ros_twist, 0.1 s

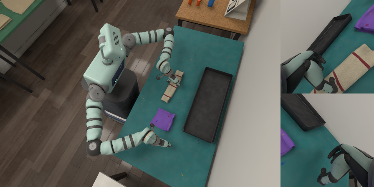R 591 -306 72, 0 0 -100, 100 3 0, 21, tips 14 16 90, 14 62 91, 5 37 62. L 506 124 73, 0 1 -100, -100 8 0, 31, tips 13 -10 91, 13 -69 92, 5 -37 62. Base. Camera 598 -424 1117, -26 34 -91, 91 41 -10

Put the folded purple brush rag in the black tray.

right_twist: {linear: {x: 0.000, y: 0.003, z: 0.002}, angular: {x: 0.00, y: 0.00, z: 0.00}}
right_gripper: {position: 0.021}
right_thumb: {thumb_x: 0.000, thumb_y: 0.000, thumb_z: 0.000}
right_index: {index_x: 0.000, index_y: 0.000, index_z: 0.000}
right_middle: {middle_x: 0.000, middle_y: 0.000, middle_z: 0.000}
left_twist: {linear: {x: 0.000, y: 0.004, z: 0.000}, angular: {x: 0.00, y: 0.00, z: 0.00}}
left_gripper: {position: 0.030}
left_thumb: {thumb_x: 0.000, thumb_y: 0.000, thumb_z: 0.000}
left_index: {index_x: 0.000, index_y: 0.000, index_z: 0.000}
left_middle: {middle_x: 0.000, middle_y: 0.000, middle_z: 0.000}
cmd_vel: {linear: {x: 0.014, y: 0.284}, angular: {z: -0.02}}
